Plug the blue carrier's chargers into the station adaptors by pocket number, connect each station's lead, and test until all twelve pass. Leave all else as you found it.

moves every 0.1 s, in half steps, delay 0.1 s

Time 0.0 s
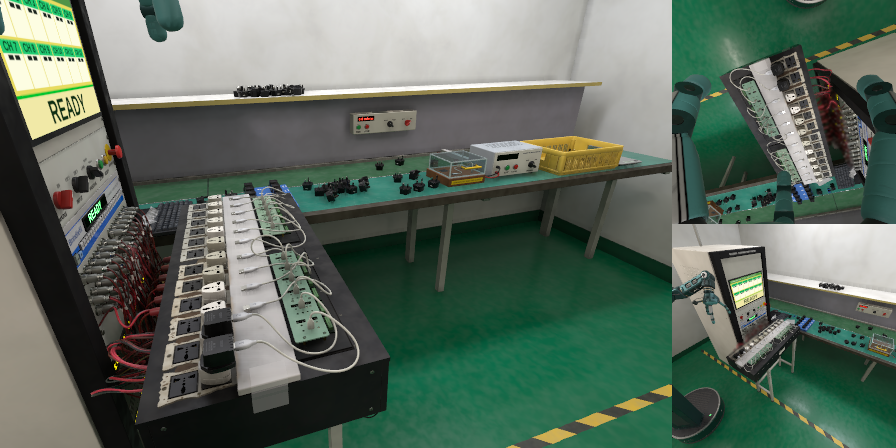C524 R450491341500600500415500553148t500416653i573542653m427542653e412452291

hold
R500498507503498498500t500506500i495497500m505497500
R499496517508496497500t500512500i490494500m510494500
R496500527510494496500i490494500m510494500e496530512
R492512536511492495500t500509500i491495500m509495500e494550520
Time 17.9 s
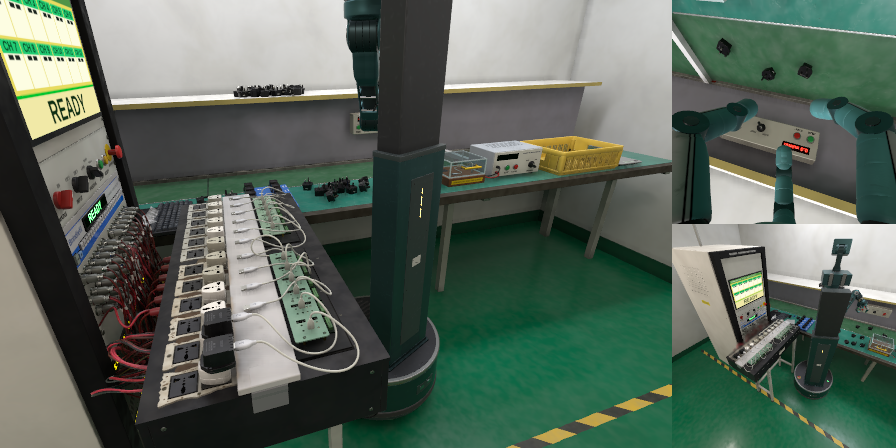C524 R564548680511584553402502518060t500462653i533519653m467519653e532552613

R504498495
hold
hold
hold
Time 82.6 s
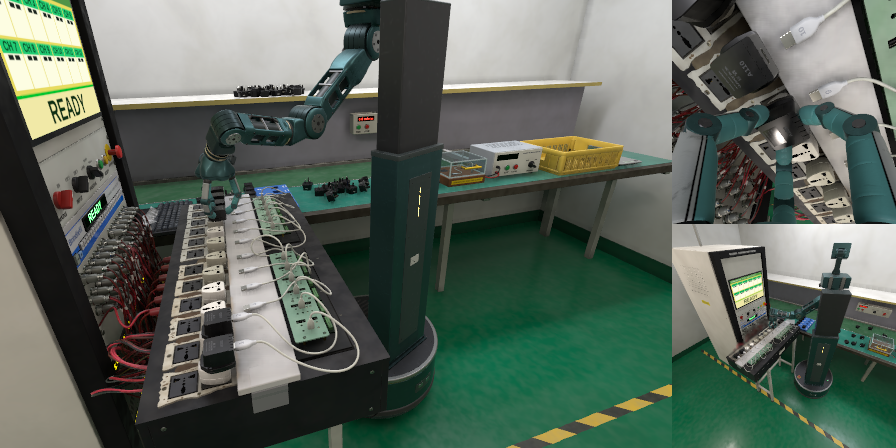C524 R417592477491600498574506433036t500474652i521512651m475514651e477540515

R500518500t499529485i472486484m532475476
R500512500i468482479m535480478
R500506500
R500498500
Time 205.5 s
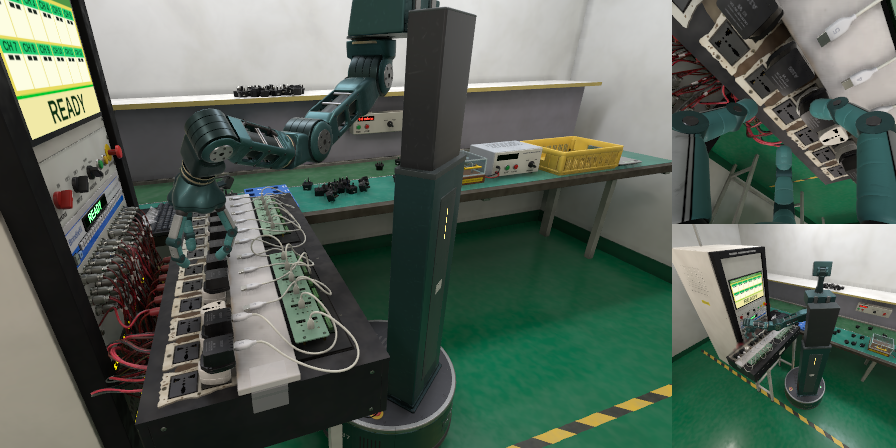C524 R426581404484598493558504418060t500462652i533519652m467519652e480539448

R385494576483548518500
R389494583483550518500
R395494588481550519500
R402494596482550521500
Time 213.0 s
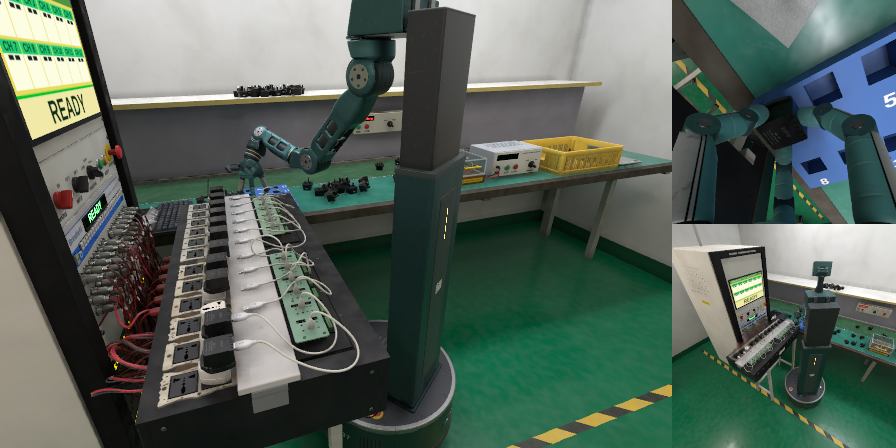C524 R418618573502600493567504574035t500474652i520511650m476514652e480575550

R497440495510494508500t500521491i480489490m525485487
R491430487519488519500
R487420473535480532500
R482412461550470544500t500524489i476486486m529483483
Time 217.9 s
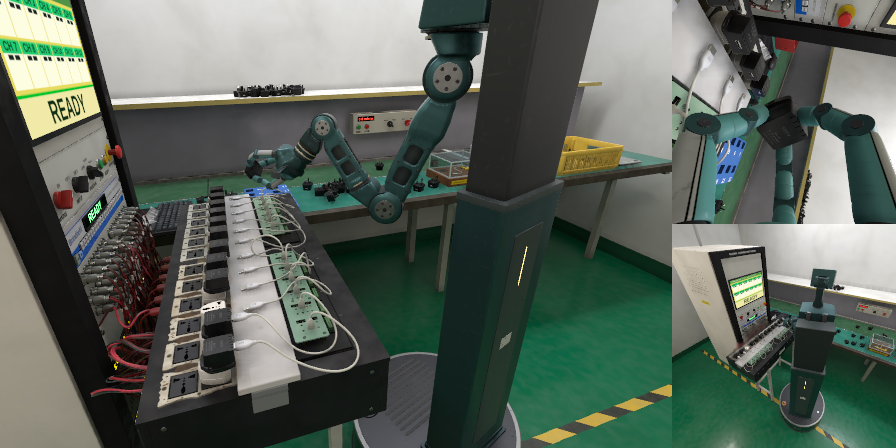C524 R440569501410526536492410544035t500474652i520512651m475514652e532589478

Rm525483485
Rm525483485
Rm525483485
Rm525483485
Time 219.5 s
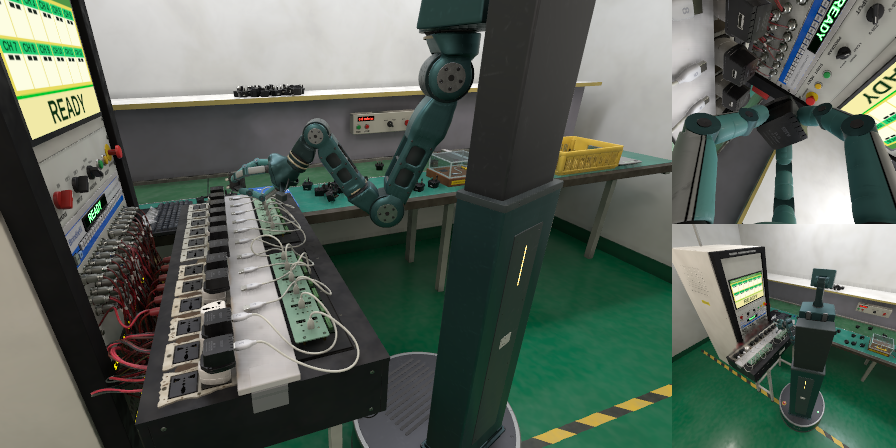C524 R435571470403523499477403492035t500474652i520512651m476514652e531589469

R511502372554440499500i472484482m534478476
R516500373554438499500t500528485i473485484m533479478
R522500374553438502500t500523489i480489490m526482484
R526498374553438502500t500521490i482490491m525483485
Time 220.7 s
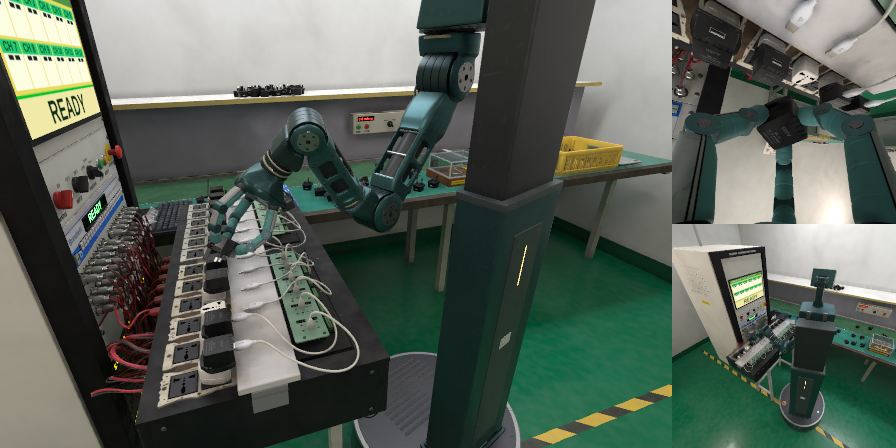C524 R451574388459579455555482418035t500474652i520512651m476514652e518569428

R516506428559466470500t500528485i473485484m532479478
R510506449551476472500t500530484i471484482m534478476
R508504464540484477500i472484482m534478476
R507504477529490482500m534478476
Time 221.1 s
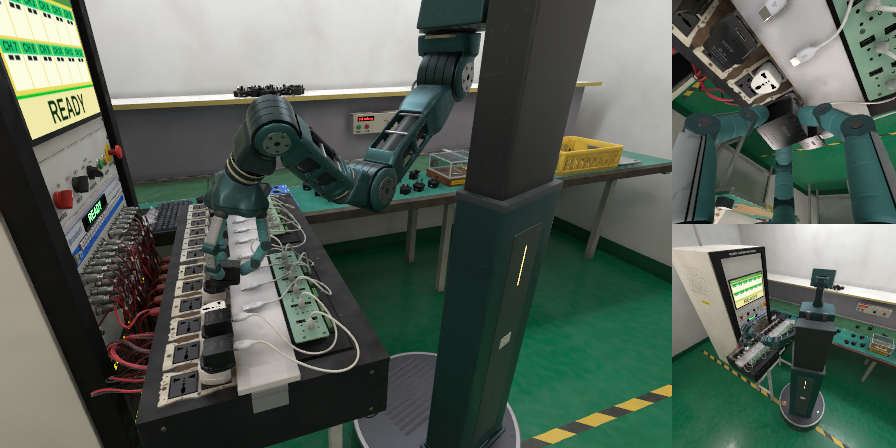C524 R455576375485598487571501430035t500474651i520511651m476514651e513549413

R504502488519494488500m534478476
Rm534478476
Rm534478476
Rm534478476
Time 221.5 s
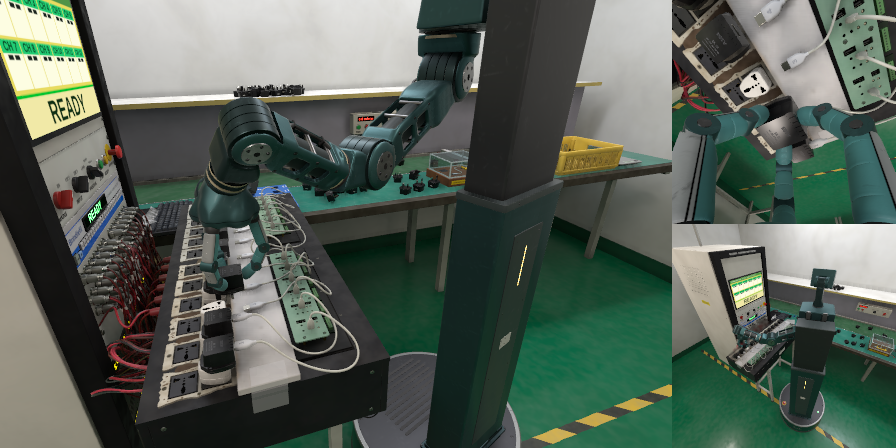C524 R456577372493600498574504433035t500474651i520511651m476514651e512543410

Rm534478476
Rm534478476
R498502501m534478476
R492506505m534478476
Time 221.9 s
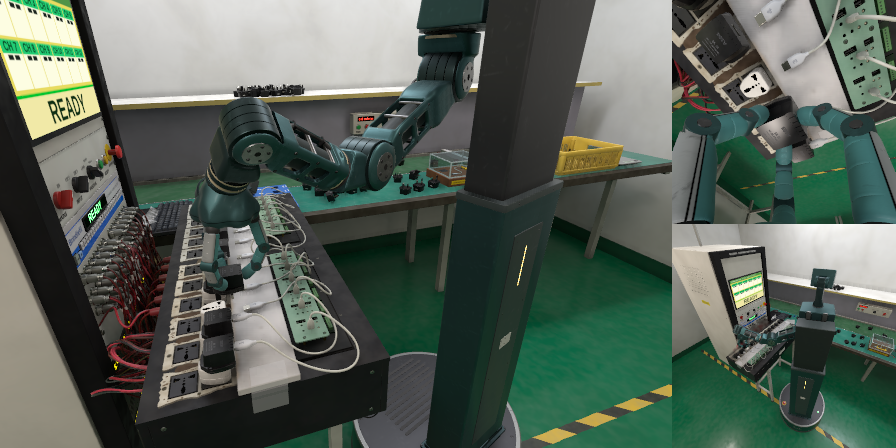C524 R455577372493600498574504433035t500474651i520511651m476514651e512543410

R483512514m534478476
R473520522i472485483m534478476
R466526524501500502500m534478476
R467528523m534478476
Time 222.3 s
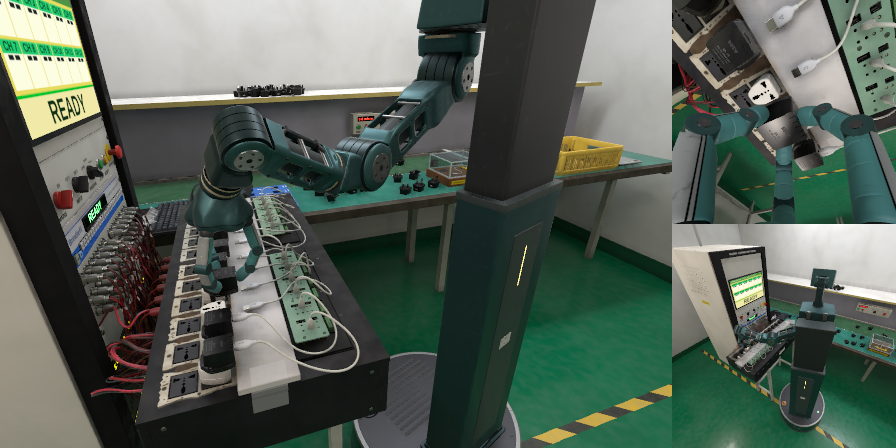C524 R450581376493600498574504433035t500474651i520511651m476514651e510544412

R474524519m534478476
R486518511m534478476
R495512503i472485483m534478476
R500506500i472485483m534478476
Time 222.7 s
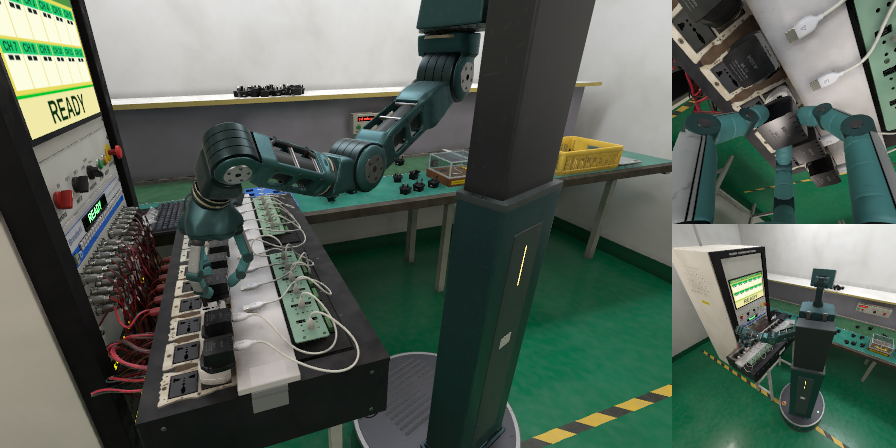C524 R447585379492600498574505433035t500474651i520511651m476514651e508545414

Ri472485483m534478476
Ri472485483m534478476
Ri472485483m534478476
Ri472485483m534477476
Ri472485483m534477476
R501502502i472485483m534477476
R499506503i472485483m534477476
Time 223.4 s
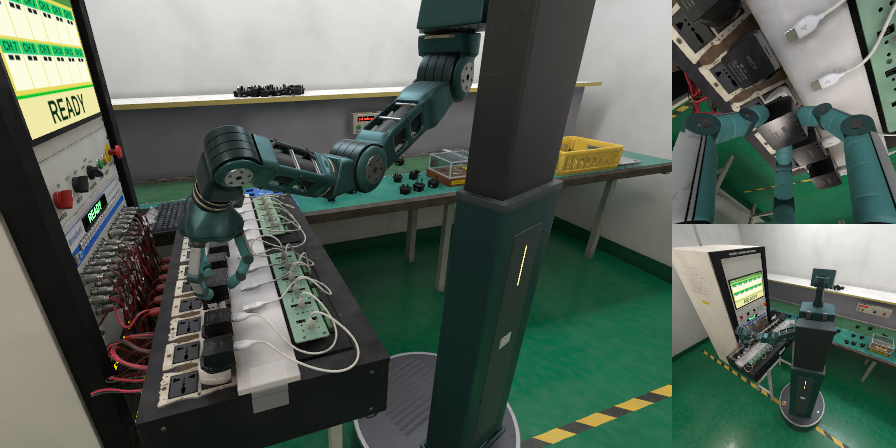C524 R447586379492600498574505433035t500474651i520511651m476514651e508545414

R499508503502500499500i472485483m534477476
R500508500i472485483m534477476
R500508500i472485483m534477476
R500508500i472485483m534477476
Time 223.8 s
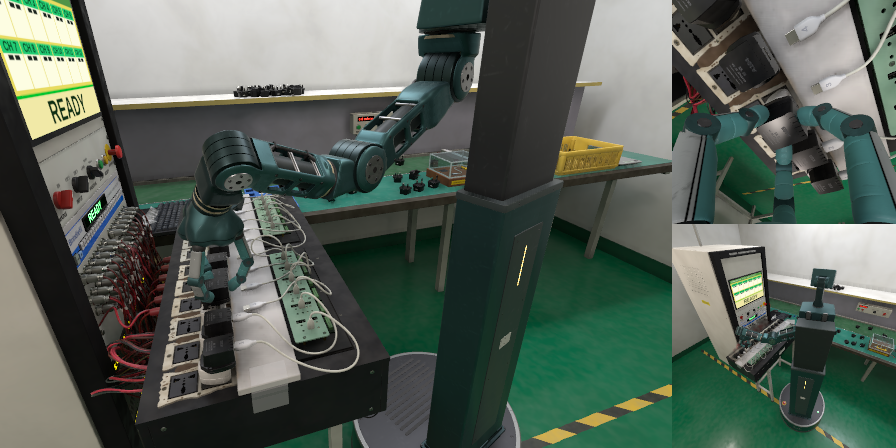C524 R447587379493600499574505433035t500474651i520511651m476514651e508545414

R501508502i472485483m534477476
Ri472485483m534477476
Ri472485483m534477476
Ri472485483m534477476
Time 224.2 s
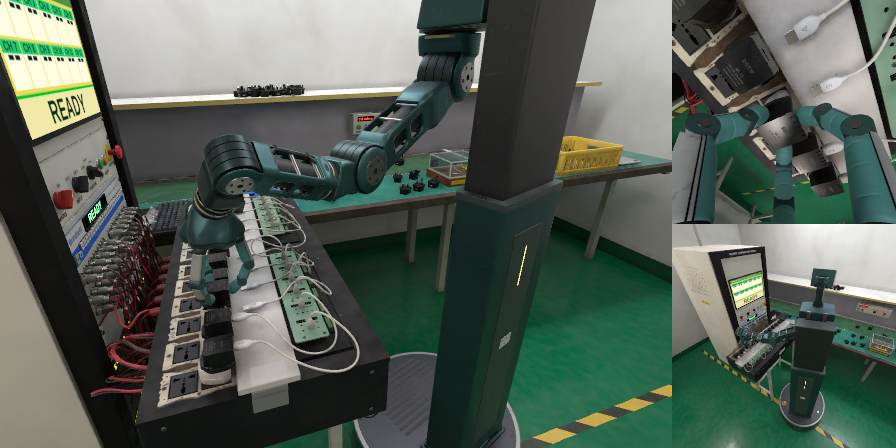C524 R447588379492600499574505433035t500474651i520511651m476514651e508546415

Ri472485483m534477476
R500502500i472485483m534477476
R500508500i472485483m534477476
R501514502i472485483m534477476
R501520502i472485483m534477476
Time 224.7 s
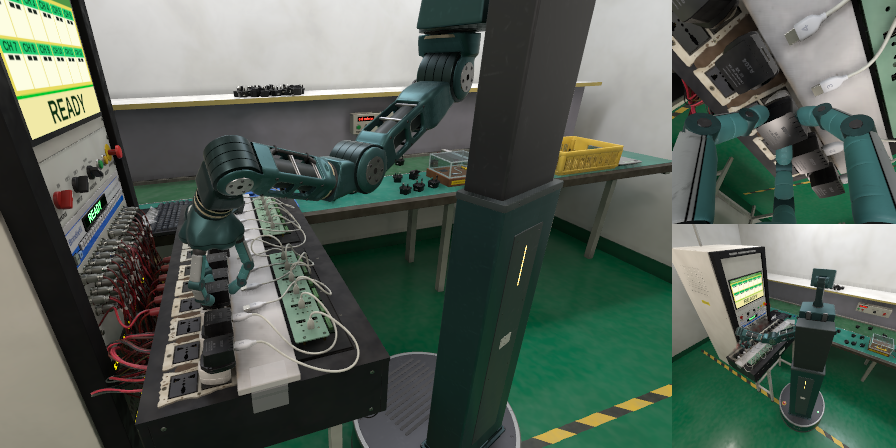C524 R447589379492600499574505433035t500474651i520511651m476514651e509546415

R500524500i472485483m534477476
R500528500i472485483m534477476
R500530500i472485483m534477476
R500530500i472485483m534477476
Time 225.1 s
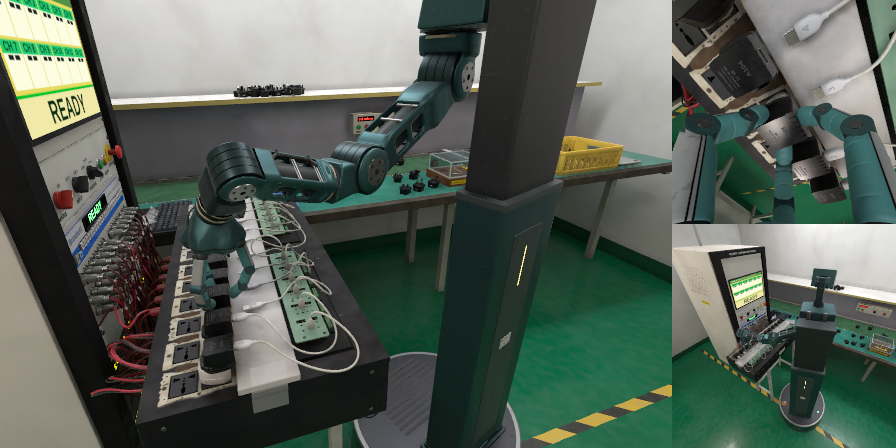C524 R447591379491600498574505433034t500474651i520511651m476514651e509546415

Ri472485483m534477476
R498518501i473485484m534477476
R500512500t500528485i470483478m534480478
R500504500
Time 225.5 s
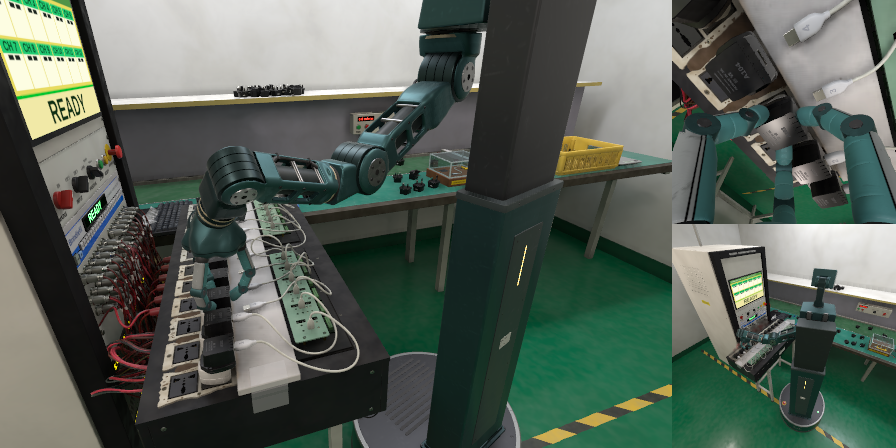C524 R447592379492600498574505433034t500474651i520511651m476514651e509547415

R500498500
hold
R500498500
Rt500526487i473485482m531482481
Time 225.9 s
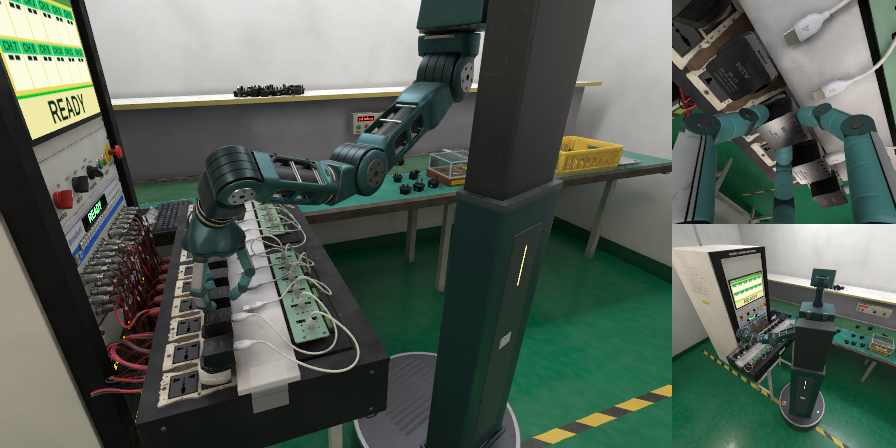C524 R447592379492600499574505433034t500474651i519511651m476514651e509547415

Rt500520491i480488488m525486487
Rt500515494i485491492m518489492
Rt500504498i495497498m506497498
Rt500499500i499500500m500500501
Rt500499500i501500500m499500500
Rt500499500i501501500m499501500
Rt500499499i501501499m499501499
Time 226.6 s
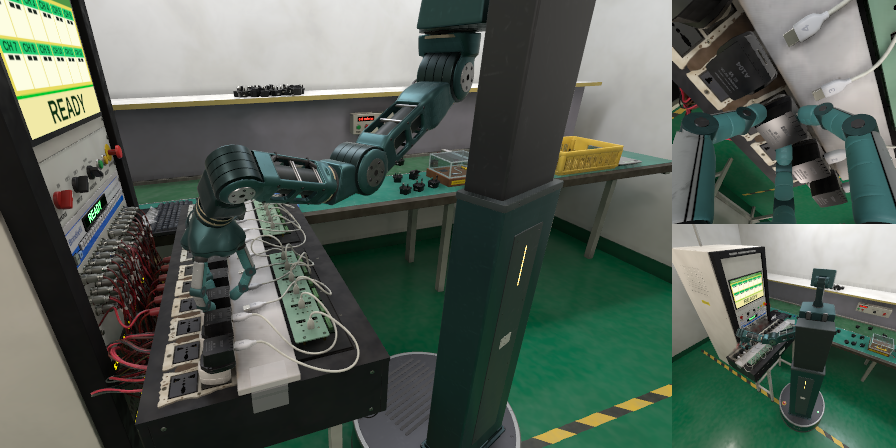C524 R447592379493600499574505433041t500471652i522513651m473516652e509547415

Rt500496500i506503500m497502500
Rt500495500i508504500m495503500
Ri507504501m496502501
Rm499501501
hold
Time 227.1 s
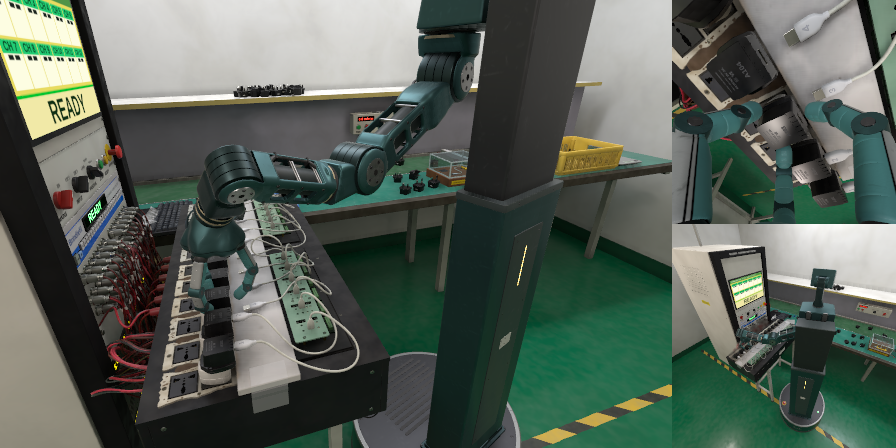C524 R447592379493600499574505433052t500466652i529517652m470518653e509546415

Rt500500501
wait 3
R501494502
R500488500
R500478500
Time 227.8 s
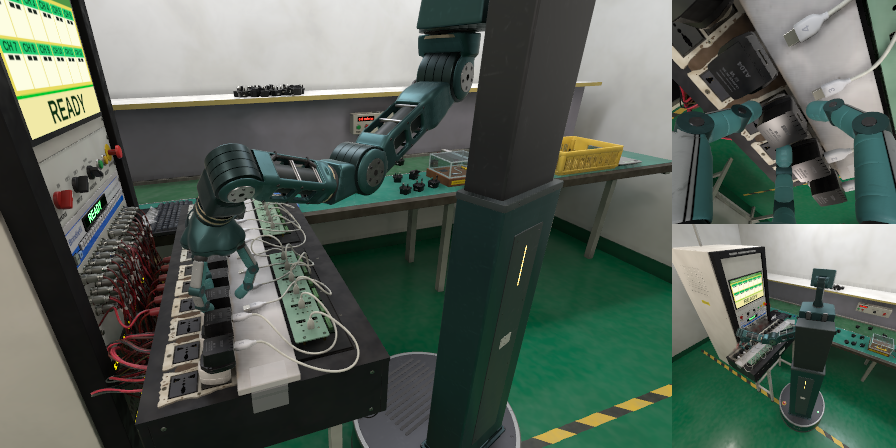C524 R447590379493600499574505433052t500466653i529517652m470517653e509546415

R500466500
R500456500
R501452502
R501458502
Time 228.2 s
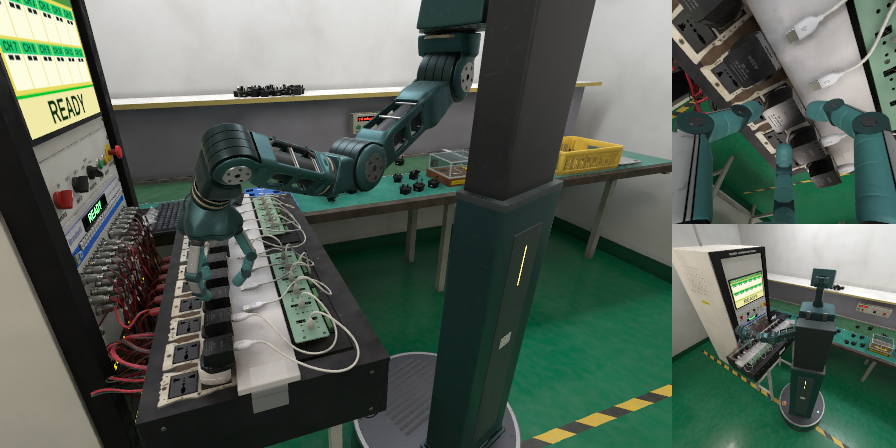C524 R447582379492600499574505433052t500466653i529517652m470517653e508543414

R500470500
R500486500
hold
hold
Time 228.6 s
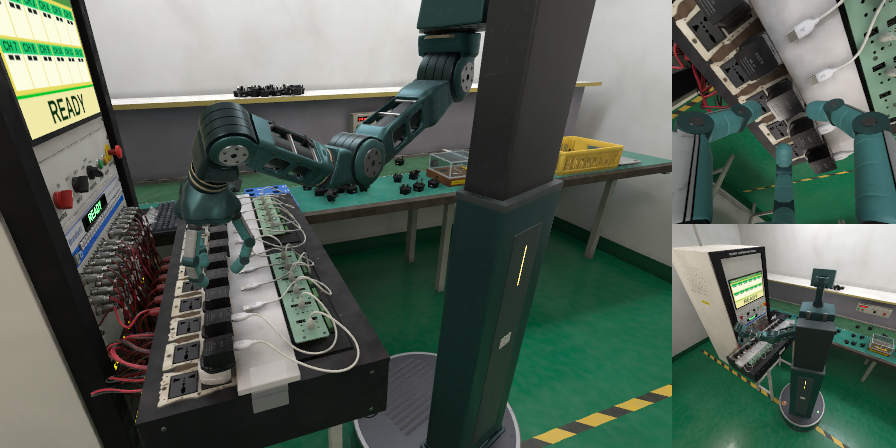C524 R447578379493600499574505433052t500466653i529517652m470517653e507542413

Rt500499500
Rt500492502i506504503m494503502
Rt500476504i520512505m480511504
Rt500464503i533519503m466520502
Rt500462499i537521498m464521498
Rt500474496m474515495
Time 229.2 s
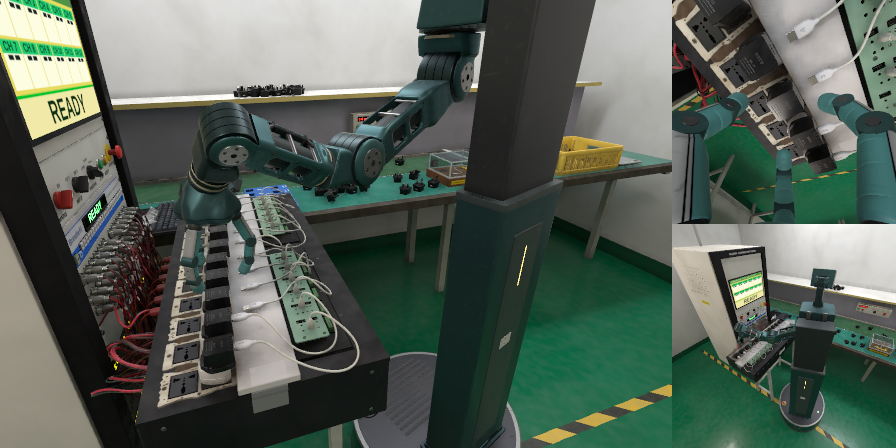C524 R447578379493600499574505433107t500438657i553530657m446531657e507542413

Rt500483496i514508496m487508496
Rt500491497
hold
hold
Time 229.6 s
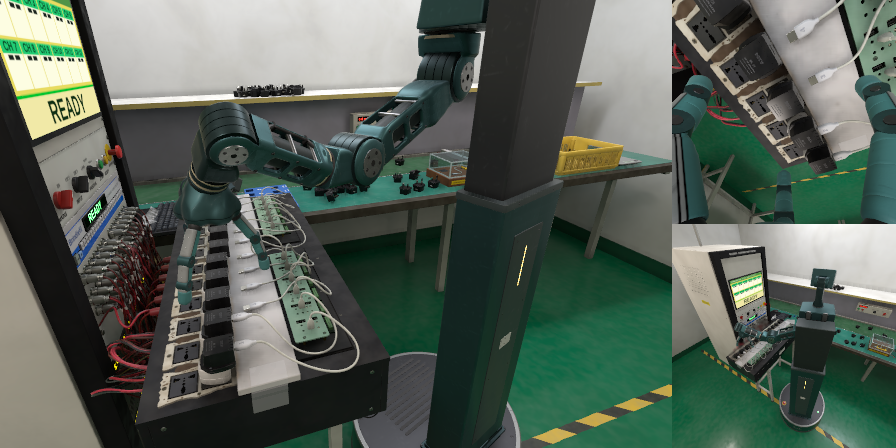C524 R447578379493600499574505433148t500415652i572542653m428542653e507542413

Rt500507500i496498500m505497500
Rt500522506i481489505m519489505
Rt500528507i481489505m519489505
Rt500528505i481489504m519489504
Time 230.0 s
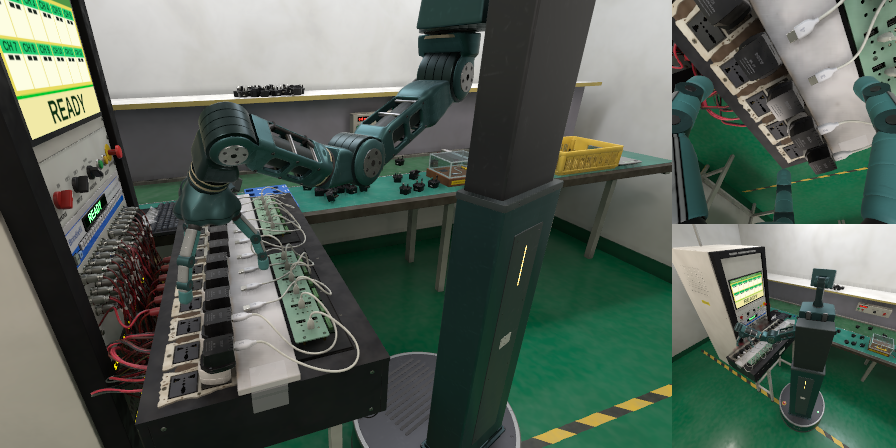C524 R447578379493600499574505433129t500427655i563537655m437536655e507542413

Rt500528503i481489502m519489502
Rt500523500i481489500m519489500
Rt500518498i481489499m519489499
Rt500511497i481489497m519489497
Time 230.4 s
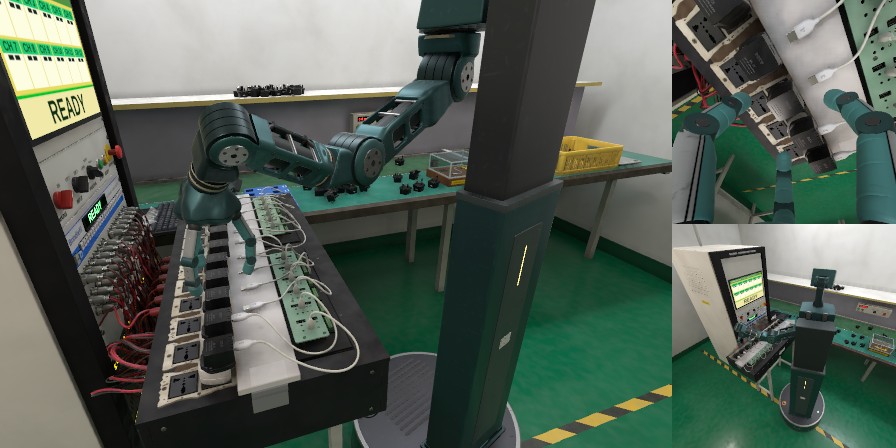C524 R447578379493600499574505433072t500460659i540523658m460523658e507542413

Rt500511496i485491497m515491497
Rt500511495i489493496m511493496
Rt500508496i493496497
hold
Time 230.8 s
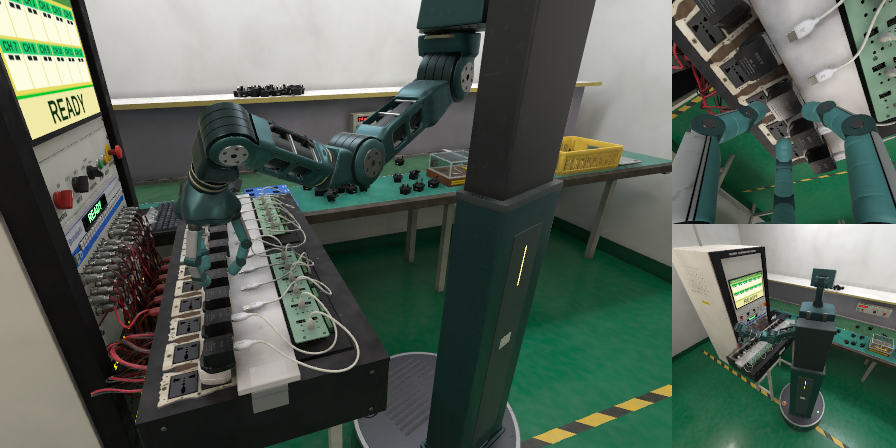C524 R447578379493600499574505433036t500474654i523513654m477513654e507542413

R500500500t500489498i511506497m489506497
R498500494498510497500t500487490i510506488m490506488
R496500486494524494500t500492486i506503484m494503484
R487500473482544497500t500500486i500500487m500500487
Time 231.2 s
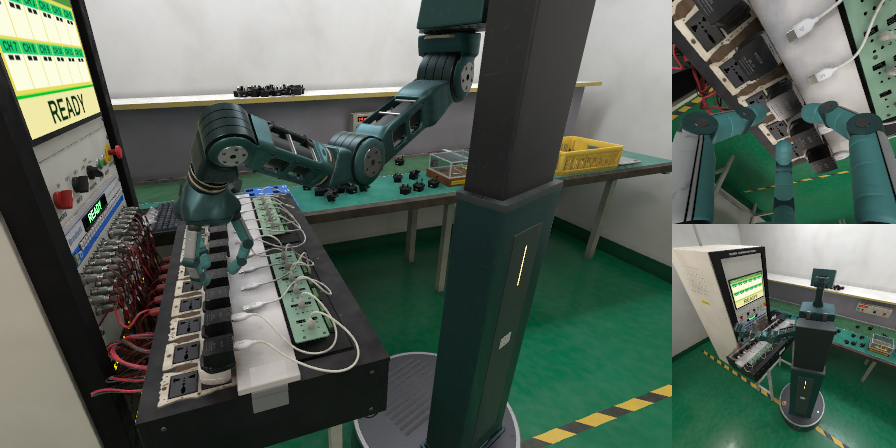C524 R446578378494600498570503429049t500466647i528516647m472516646e506537412

R480502461469560503500t500507492i494497493m506497493
R468502457458572512500i492495498m509495498
R459502458452578518500i490495499m510494499
R455504467452584521500t500503500i495497500m504497500
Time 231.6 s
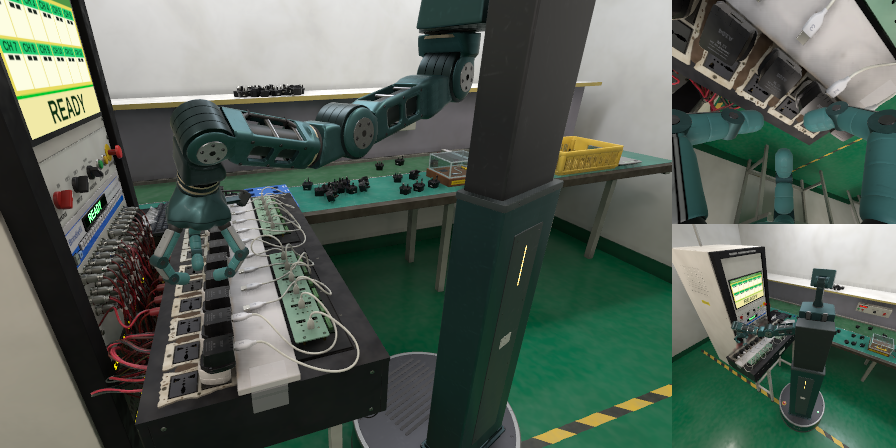C524 R441579369484596479533485407036t500473637i522513637m478513637e502527412

R457504480454586520500t500505500i496498500m504498500
R458504494457588518500t500506500
R461504506461588513500
R466502517463590509500t500500499
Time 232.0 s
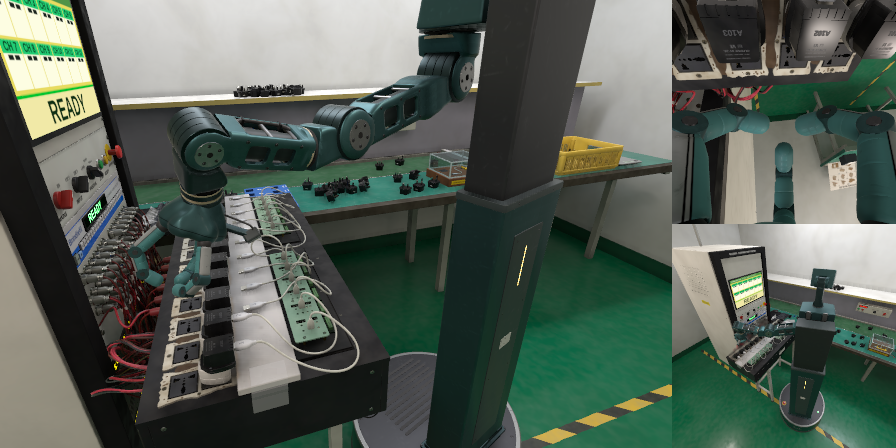C524 R431579366453583469478455413025t500478637i517510637m483510637e501530414

R472502527467592507500t500501499i496498498m504498498
R480502536470594505500t500502500i499500500m500500499
R488502541472594501500t500502500i498499499m502499499
R500502545474596500500i502501501m498501501
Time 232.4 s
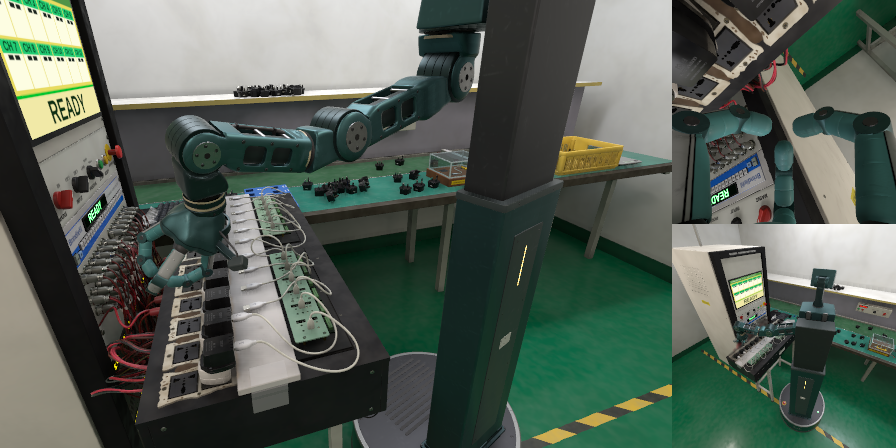C524 R425580372435575489435437458021t500479636i515509636m485509635e500530415

R510502546476596496500t500501500
R522504545479596492500
R530500543482596490500
R544500539486596485500
